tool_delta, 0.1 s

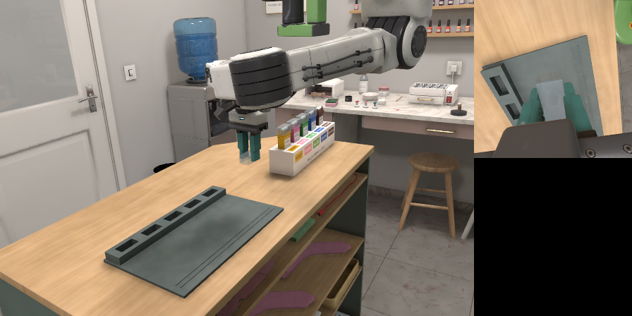R 12 369 1012, 0 100 0, 76 0 -64, 28. Base. Camera 531, -2 35 94, 100 6 0

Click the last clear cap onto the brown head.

R552489484500501499473 B500500500
